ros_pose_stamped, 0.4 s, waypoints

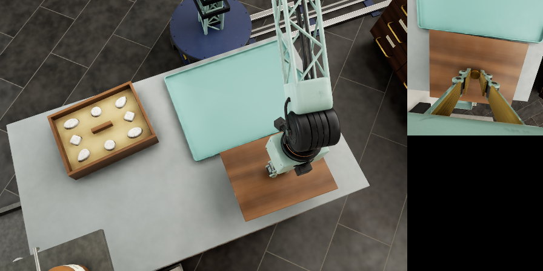R 1054 -189 102, 1 0 -100, 3 100 0, 28. Camera 1200 -471 1083, -31 10 -94, 35 94 -2
pose: {position: {x: 1.0544, y: -0.1893, z: 0.1020}, orientation: {x: 0.015, y: 1.000, z: 0.000, w: 0.004}}
gripper: {position: 0.0281}

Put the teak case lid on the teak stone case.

pose: {position: {x: 1.0089, y: -0.2513, z: 0.1327}, orientation: {x: 0.010, y: 1.000, z: 0.001, w: -0.001}}
gripper: {position: 0.0000}
